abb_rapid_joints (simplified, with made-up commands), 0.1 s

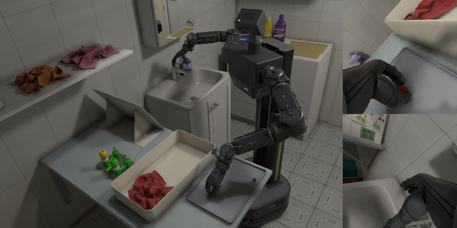R joints 92 130 -82 127 -100 64 -155, 274 -536 206, 0 0 -100, 90 -43 0, 81, tips 13 -10 103, 18 89 104, 3 90 105, -11 90 102, -24 88 86. L joints 76 70 -99 93 47 -47 66, 549 425 20, 0 0 -100, -93 -36 0, 25, tips 13 -21 105, 20 -58 106, 5 -58 105, -8 -34 56, -18 -33 50. Torso joints 743. Base. Camera 946 1211 1038, -25 -79 -55, -92 37 -11
T_ROB_R: MoveAbsJ [91.6,130.5,-82.5,127.4,-100.5,63.6,-154.6], v10, fine, tool0;
T_ROB_R: g_MoveTo 80.6;
T_ROB_R: Set_thumb [12.6,-10.4,103.3];
T_ROB_R: Set_index [17.7,89.0,104.3];
T_ROB_R: Set_middle [3.3,89.6,105.3];
T_ROB_R: Set_ring [-10.5,89.9,102.2];
T_ROB_R: Set_little [-23.7,87.8,85.8];
T_ROB_L: MoveAbsJ [76.2,70.2,-99.0,93.5,47.5,-46.9,66.0], v10, fine, tool0;
T_ROB_L: g_MoveTo 25.0;
T_ROB_L: Set_thumb [12.7,-20.7,104.5];
T_ROB_L: Set_index [19.7,-58.2,105.6];
T_ROB_L: Set_middle [5.0,-58.3,105.3];
T_ROB_L: Set_ring [-8.2,-34.0,55.6];
T_ROB_L: Set_little [-18.0,-32.7,50.3];
Set_torso [743.0];
Set_base [0.0,0.0,0.0];

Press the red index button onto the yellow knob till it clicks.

T_ROB_R: Set_thumb [12.5,-10.3,103.3];
T_ROB_L: g_MoveTo 14.3;
T_ROB_L: Set_thumb [12.7,-26.2,104.5];
T_ROB_L: Set_index [19.6,-53.1,105.6];
T_ROB_L: Set_middle [5.0,-53.8,105.3];
T_ROB_L: Set_ring [-8.2,-34.0,55.7];
T_ROB_L: Set_little [-18.3,-32.7,49.8];
